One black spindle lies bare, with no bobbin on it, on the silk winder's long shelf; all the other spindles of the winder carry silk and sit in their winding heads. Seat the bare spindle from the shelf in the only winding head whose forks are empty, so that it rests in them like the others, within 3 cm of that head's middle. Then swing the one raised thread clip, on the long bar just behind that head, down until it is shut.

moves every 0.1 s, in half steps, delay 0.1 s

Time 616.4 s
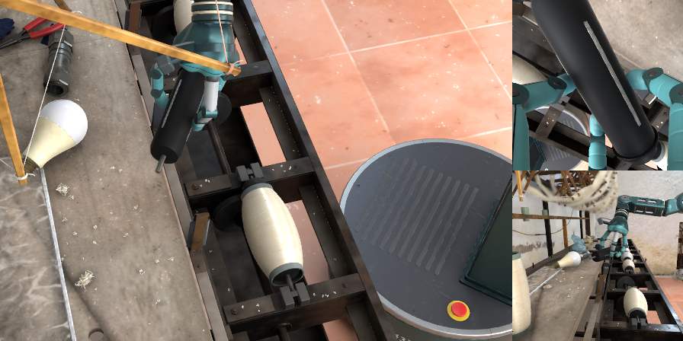C553 R487752467477595481465510593054t500467651i536521652m473516651e559701510

R534518564504466516500t501506498i482483493m510505498
R531522560504468516500t501506498i482483493m510505498
R530526556503470514500t501506498i482483493m509505498
R527532551503474512500t501506498i482483493m509505499
R525540545502478510500t501506498i482483493m509505499
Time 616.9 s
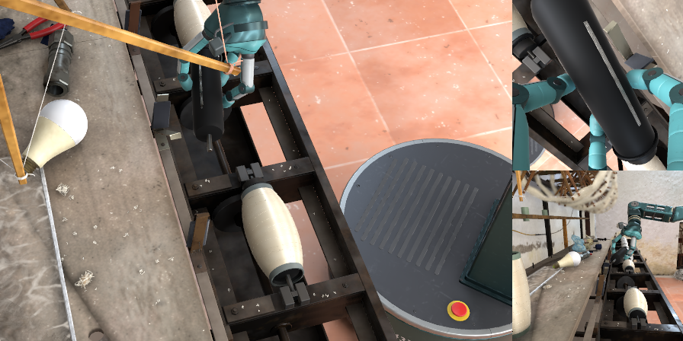C553 R496757483470592475438501578054t500467651i536521652m473516651e568708518

R522552538502484508500t501506498i482483493m509505499
R518558531501488506500t501506498i482483493m509505498
R515562527503490503500t501506498i482483493m509505498
R512562526503492503500t501506498i482483493m509505498
R512558522503494503500t501506498i482483493m509505499
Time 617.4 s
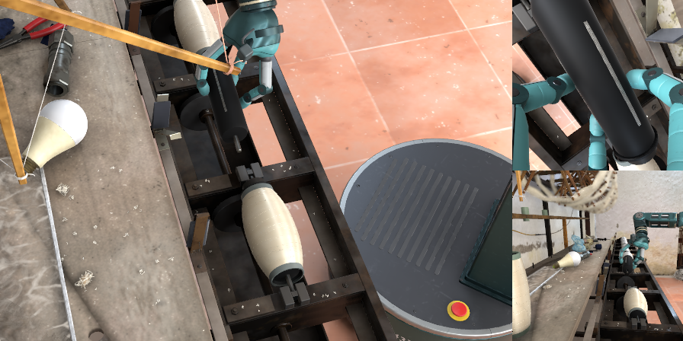C553 R501771493468590472427495568054t500467651i536521652m472516650e572711522

R511548518502496501500t501506498i482483493m509505499
R508532515t501506498i482483493m509505499
R504520509500498502500t501506498i482483493m509505499
R503508503t501506498i482483493m509505499
Rt501506498i482483493m509505498
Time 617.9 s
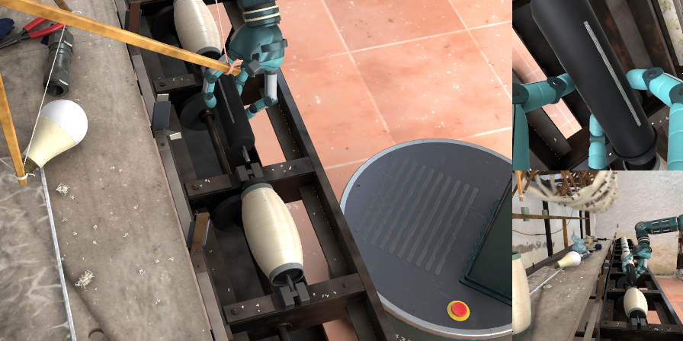C553 R503783497467590472424493565054t500467651i536521652m472516651e572711523

R500498500t501506498i482483493m509505498
Rt501506498i482483493m509505498
R500500500t501506498i482483493m509505499
R500504500t501506498i482483493m509505499
R500508500t501506498i482483493m509505499
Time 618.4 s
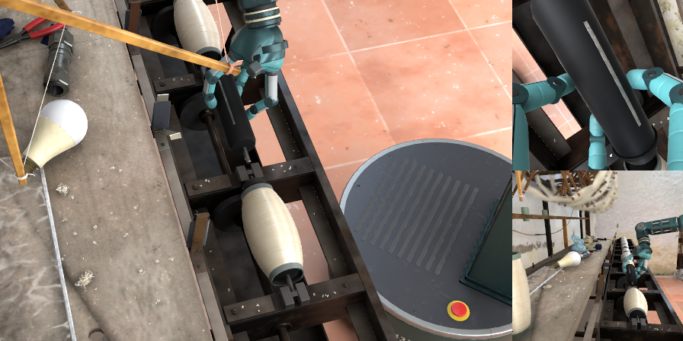C553 R503783498467590472424492565054t500467651i536521652m472516650e572711523

R500512500502500501500t501506498i482483493m509505499
R500514500t501506498i482483493m509505499
R501514498t501506498i482483493m509505498
R501510498t501506498i482483493m510505498
R503508495t501506498i482483493m509505498
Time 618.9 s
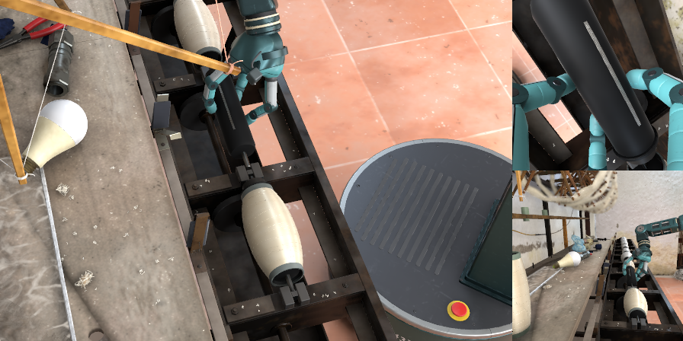C553 R503787497466590473424491565054t500467651i536521652m472516651e571711523

R502506493498500499500t501506498i482483493m509505499
R501508496493500498500t501506498i482483493m509505499
R500508500491500498500t501506498i482483493m509505499
R500506502i482483493m509505499
R500504502496500499500t501506498i482483493m509505498
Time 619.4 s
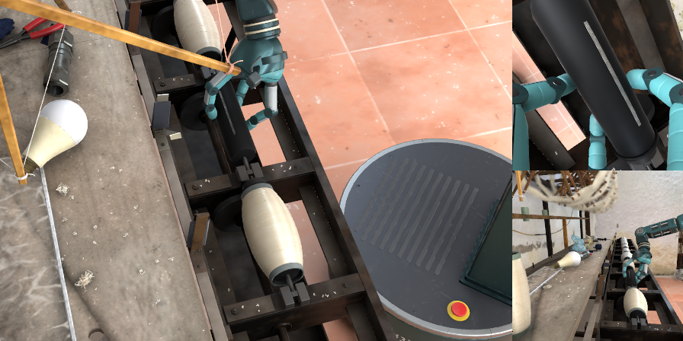C553 R504789496468590470424495565054t500467651i536521652m472516651e569709523

Rt501506498i482483493m509505498
Rt501506498i482483493m509505498
Ri482483493m509505499
Rt501506498i482483493m509505499
Rt501506498i482483493m509505499
Rt501506499i482483493m509505499
R500500500t501506499i482483493m509505499
R500502500i482483493m509505499
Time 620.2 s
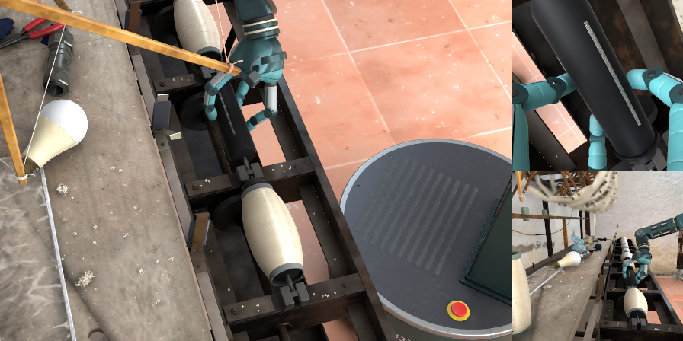C553 R504790496468589468424496565054t500467651i536521652m472516651e568708524

Rt501506498i482483493m510505498
Rt501506498i482483493m510505498
Rt501506498i482483493m509505498
Rt501506498i482486494m508503499
Rt500503500i492492498m504502500
Rt500499500i500500501m500500501
Ri501500500m499501500
Rt500498500i501500500m498501500
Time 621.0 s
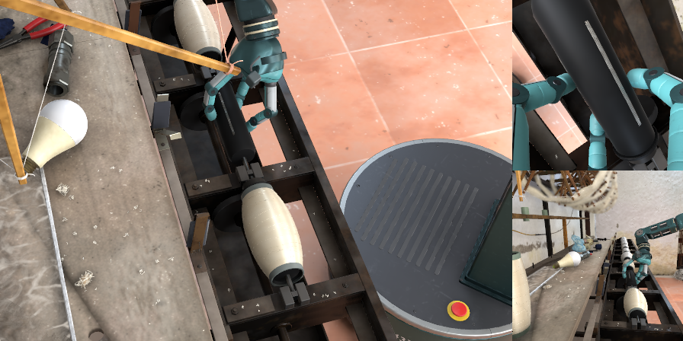C553 R504790496468589468424496565056t500466651i538522653m472516651e568708524

Rt500498500i501500499m498501499
R500500500t500496500i502501500m497502500
Rt500488501i508504500m489507501
Rt500487501i509505500m487507501
Rt500490501i505503500
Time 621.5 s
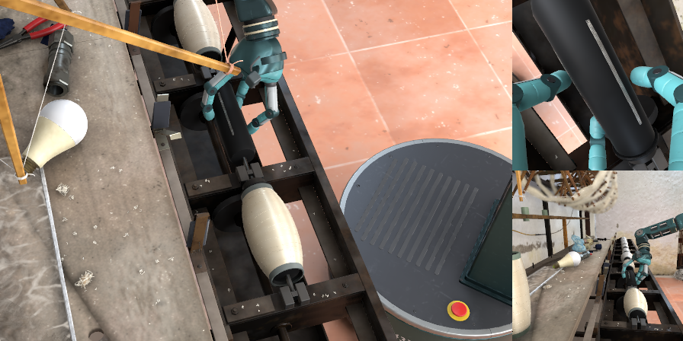C553 R504790496468589468424496565076t500455652i544526652m462522652e568708524

Rt500495500i501500500
Rt500498500i498499500m497502500
hold
Ri498499500
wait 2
R503492503
R506480507
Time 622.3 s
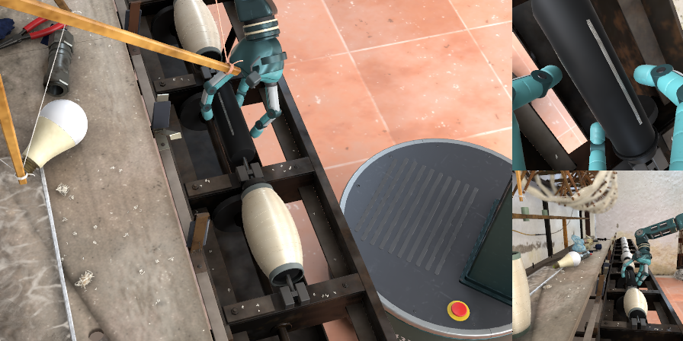C553 R504790497468589468424496565084t500450652i544525652m456525652e568709524

R511466512
R515454513
R517450502
R513450486
R505458460
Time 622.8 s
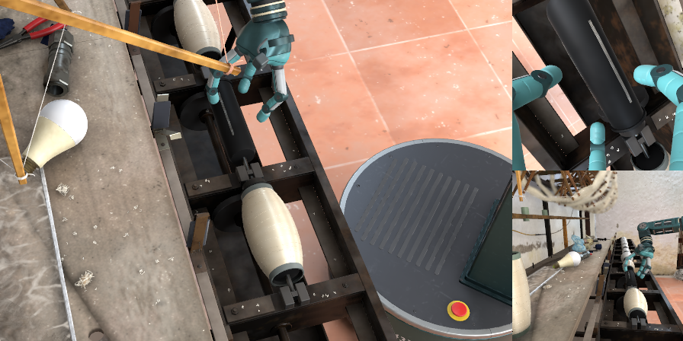C553 R507780498468589468424496565083t500450652i544525652m456525652e577713524

R496466433
R491474414
R489476406
R485478407
R481484414
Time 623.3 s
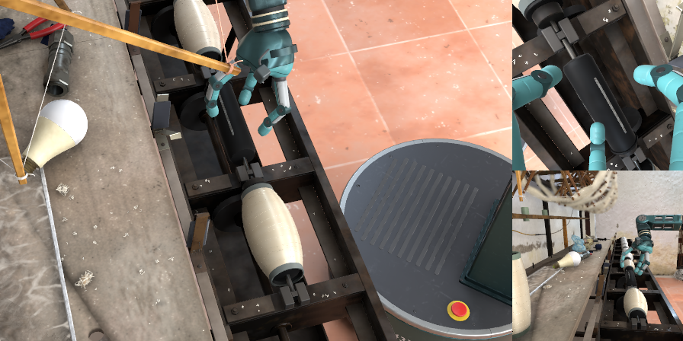C553 R506771478468589468424496565084t500450652i544525652m456525652e575712516

R475494430
R467506448
R459514469
R459518485
R468516494
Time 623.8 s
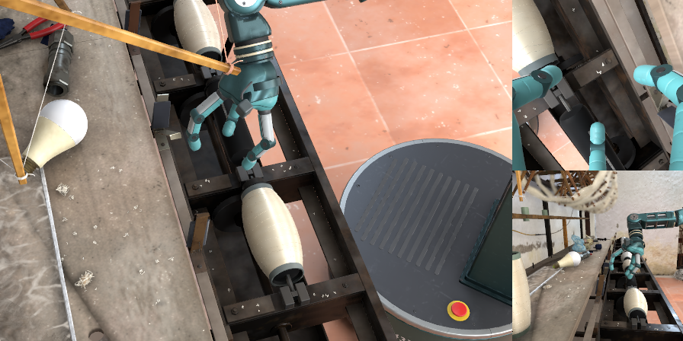C553 R497772464468589468424496565084t500450652i544525652m456525652e564705509

R477512497
hold
hold
hold
R497498513
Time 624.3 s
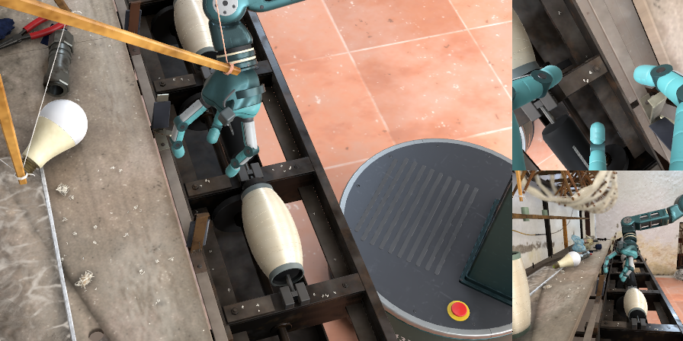C553 R494774463468589468424496565084t500450652i544525652m456525652e559701509

R492494525
R491486531
R493476531
R492474533
R489476538
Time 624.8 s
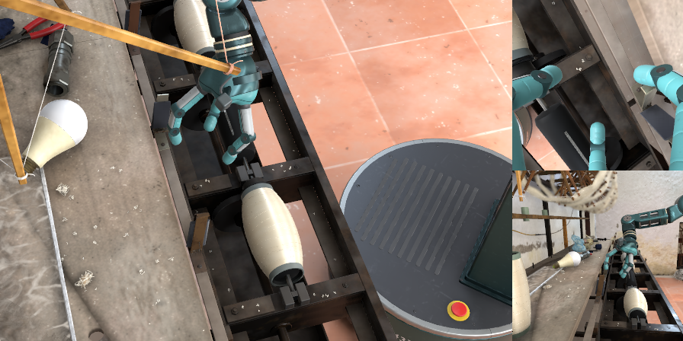C553 R492771469468589468424496565084t500450652i544525652m456525652e560702511

R487480540
R487486540
R488490536
R491496531
R494498526
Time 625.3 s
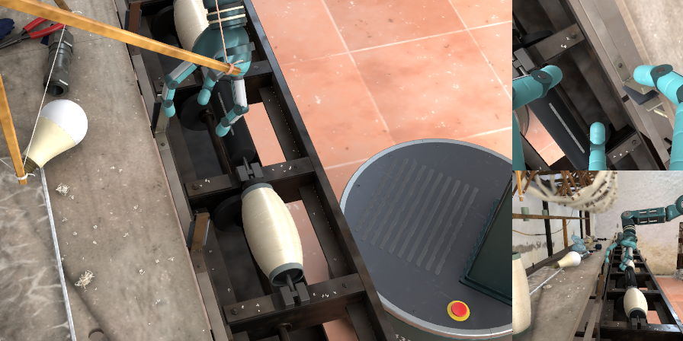C553 R489766479468589468424496565083t500450652i544525652m456525652e558701517

R494500518
R496500509
hold
hold
R503496497t500494500i505503500m495503500
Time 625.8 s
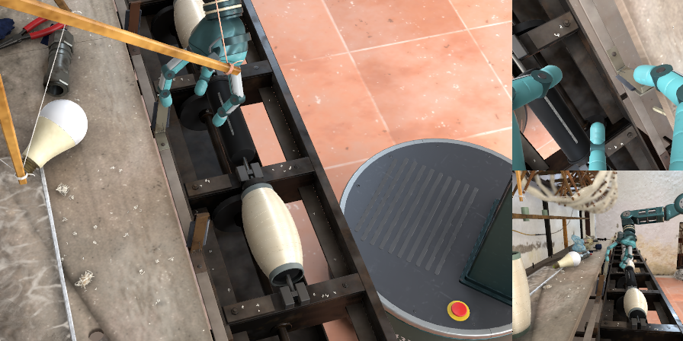C553 R488766483468589468424496565083t500450652i544525652m456525652e557701518

R507490494t500490500i510506500m491505500
R513484493499500504500t500491500i510506500
R518476491497500511500i505503500
R527468493494500518500m498501500
R534462498493500522500i499500500
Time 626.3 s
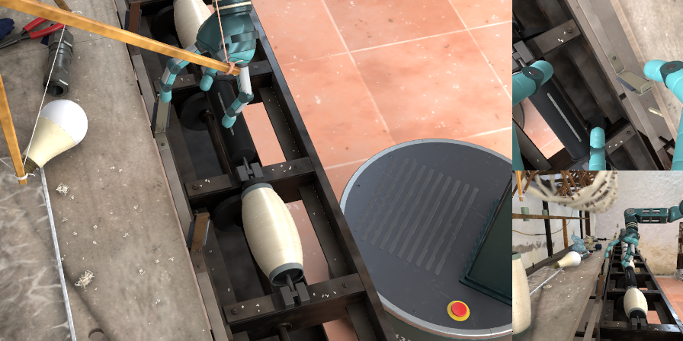C553 R491761481462586466425492565104t500440652i553531652m448530652e566707518

R538460503490500527500
R539458507489500531500
R539458507490500533500
R538458505492500533500
R534462506491500529500
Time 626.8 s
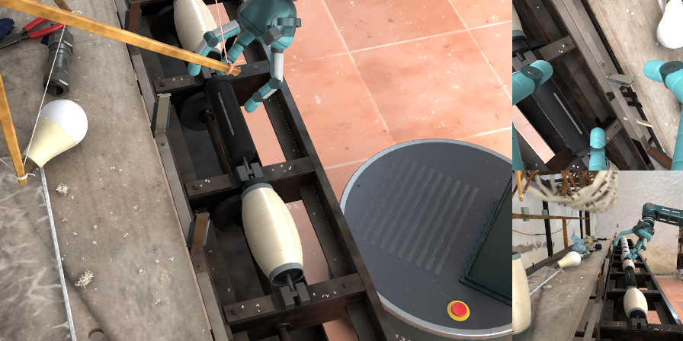C553 R500751482442571460428479567104t500440652i553530652m448530652e584716520

R528468505492500525500
R519478503494500518500
R513486501497500511500
R506494501
hold
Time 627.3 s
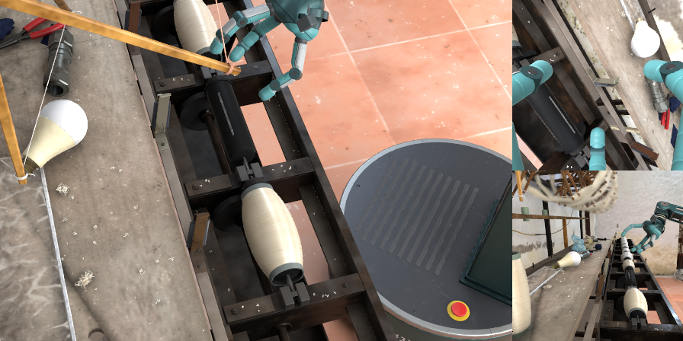C553 R506744483431558457433471568104t500440652i553530652m448530652e598720522

hold
hold
hold
hold
hold
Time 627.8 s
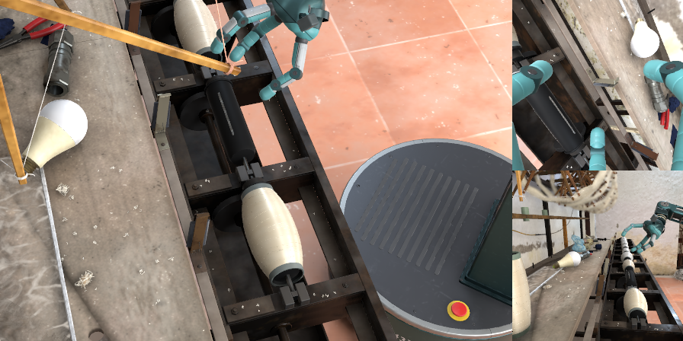C553 R506744483431558456433471568104t500440652i553530652m448530652e598720522

hold
hold
hold
hold
hold
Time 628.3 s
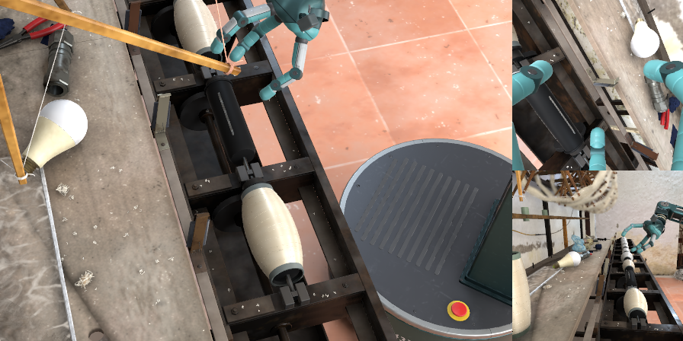C553 R506744483431558456433471568104t500440652i553530652m448530652e598720522

done
